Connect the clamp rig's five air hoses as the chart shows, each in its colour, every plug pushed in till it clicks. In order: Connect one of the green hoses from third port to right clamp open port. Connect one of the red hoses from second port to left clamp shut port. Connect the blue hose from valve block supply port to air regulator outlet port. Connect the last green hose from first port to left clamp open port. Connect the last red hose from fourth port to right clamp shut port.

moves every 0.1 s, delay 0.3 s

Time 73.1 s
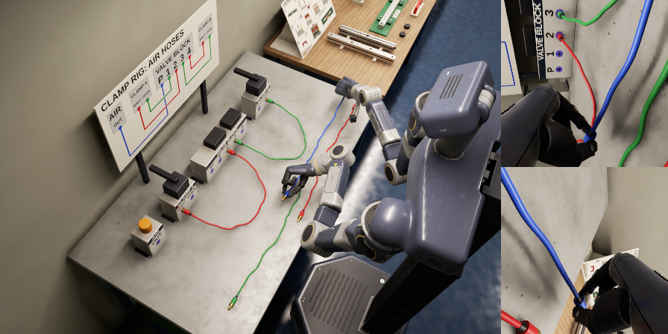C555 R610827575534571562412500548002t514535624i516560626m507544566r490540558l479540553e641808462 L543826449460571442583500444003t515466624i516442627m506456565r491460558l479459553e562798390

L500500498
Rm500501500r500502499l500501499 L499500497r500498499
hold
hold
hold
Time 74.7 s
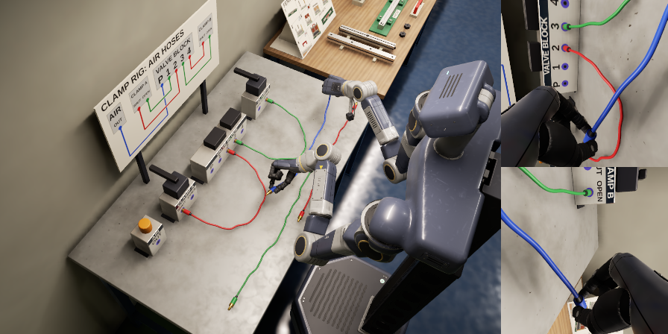C555 R589815563515571569402500521002t514535624i516560626m507545563r490543556l478542551e641808464 L528815446455574449565487425003t515467624i516442626m506455563r490457556l478458551e557799382

R460500455499483500500 L466499471501515495500t502480493i503522491e510506470
R459500455500483500500t502510497i502490497 L466499471502516496500i504521492l500500499
R459500455500484500500 L466500471502516496500
R460500455499484500500 L465500470503516497500t506481493i493521490
R460500456499483500500 L464500470503516498500t510482494
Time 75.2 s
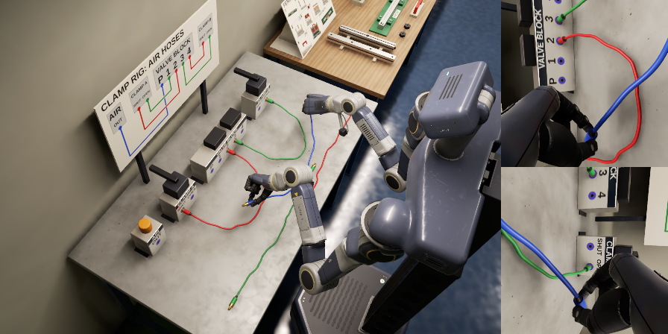C555 R565815537492572569401501488002t515535624i515560626m507545563r490543556l478542551e641808457 L509815432452580464538482409001t515465624i525443627m506455563r490457556l478458551e560804363

R460500456499483500500 L465500470504516499500
R460499455499483500500e495498523 L465500471504516500500t511481493i502521491
R460499455499483500500t501510497 L466500471504516500500
R460500457499483501500 L466500471505516501500t502479492i503519492
R459500456499483501500t501512496i501488496 L467500472506515503500
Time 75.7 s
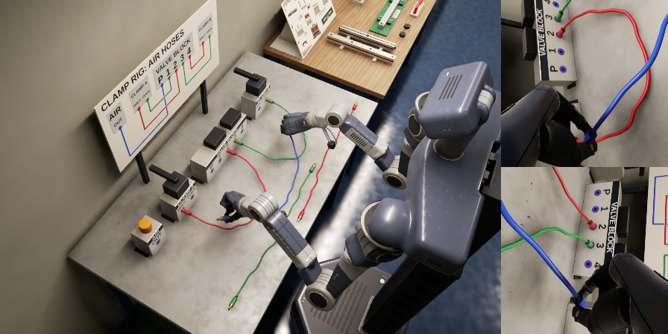C555 R541815512472573563410501457002t515535624i516560626m507545563r490543556l478542551e640808460 L489815416447583484508487401003t517466625i516443626m506455563r490457556l478458551e564804353

R460500456499483500500t502514496i502486496m500500499 L468500472506515504500t498480493
R460499456499483500500t502516495i502484495 L468500473505516504500t497483494i503517494
R459499457499483500500t502517494i503482493 L468501474504515505500t498481493i504519493
R458500458499483501500t502519493i503480492 L468503476505515505500t498483494i503518494
R457504461499484501500 L467509481505515505500t498489497i502513496
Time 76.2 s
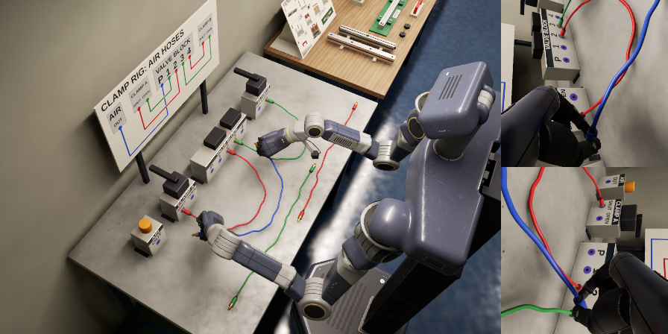C555 R517816487454574549428501431002t515536624i516560626m507545563r490543556l478542551e631805476 L469816402442581509479496402002t520466625i516443626m507455563r490457556l478458551e557800345

R457509467499486501500 L467513487504513506500t499491497i500512496
R462516482499491501500 L472516496502508504500
R470520496 L479518503t500488496i502514495
R480518505 L487514506t500485495i502515495
R489513507 L494509505t500483494i502516494
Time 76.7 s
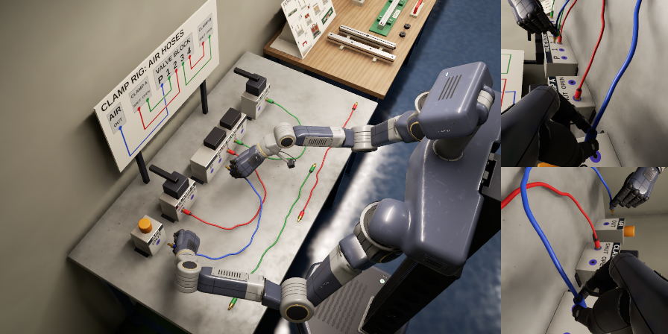C555 R493819465442574534451501413001t515536624i515560626m507545562r490543556l478542551e609795486 L450820392440574531455501411003t517466625i516442627m506455563r490457556l478458551e542790341

R496506505 L499504502t500485495i502514495
Rt502516494i503484494 Lt500490497i502511497
Rt501510497i502489497 L501499500
Rt501509497i501491497
Ri501491497 Li502512496
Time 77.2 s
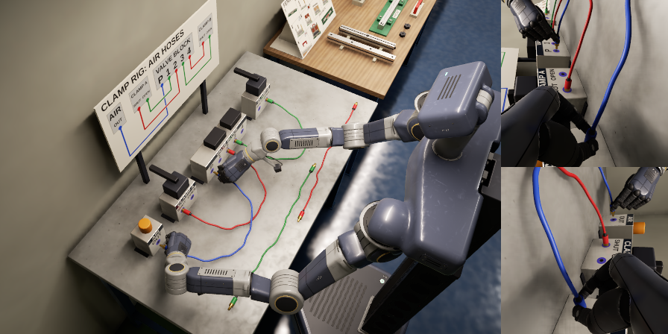C555 R484827466441574533452500412001t515536624i516560626m507545562r490543556l478542551e601790485 L444827394441574532453500412003t517466624i516442627m507455563r490457556l478458551e535785345

hold
hold
R503500501 L502498501
R503500502 L503498502
hold
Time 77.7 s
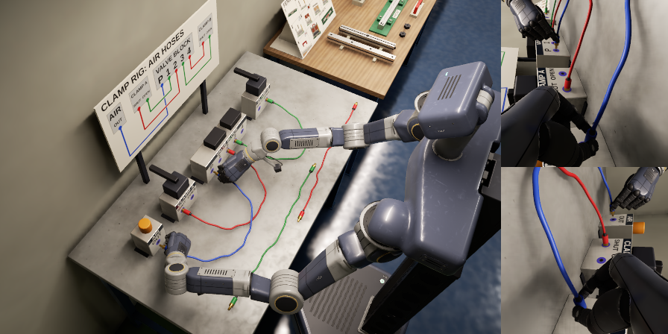C555 R484827466441574533452500413002t515535624i515560626m507545562r490543556l478542551e601790485 L444827394440574531454500411003t517466624i516442627m507455563r490457556l478458551e535784345

hold
hold
R501498500500500499500 L499498501500504500500
R500498500 L498498501500508500500
R499498501499499499500 L498498501500509500500t499489497
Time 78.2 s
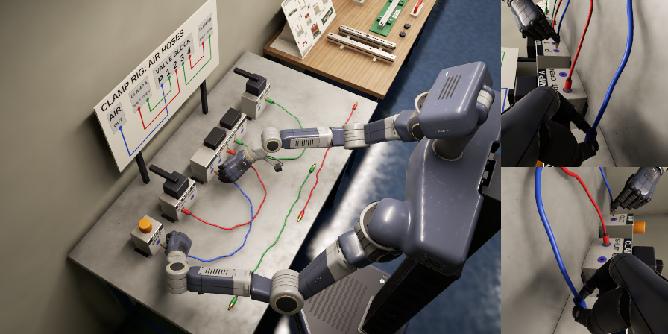C555 R484827467441574533452500413002t515536624i515560626m507545562r490543556l478542551e601791486 L445827394441574531454500411003t517466624i516442627m507455563r490457556l478458551e535785345

R499499501 L499498501500507500500
L500498501
hold
hold
hold
